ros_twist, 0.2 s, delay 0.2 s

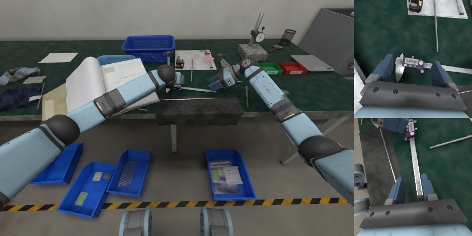R 746 -195 52, 16 74 -66, 98 -21 0, 38. L 779 3 61, 76 -16 -63, -21 -98 0, 84. Camera 146 -2 472, 67 -1 -74, -2 -100 0

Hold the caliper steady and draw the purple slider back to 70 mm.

right_twist: {linear: {x: 0.035, y: -0.029, z: -0.001}, angular: {x: -0.04, y: 0.05, z: 0.05}}
right_gripper: {position: 0.038}
left_twist: {linear: {x: 0.054, y: -0.036, z: 0.000}, angular: {x: 0.00, y: 0.00, z: 0.00}}
left_gripper: {position: 0.084}
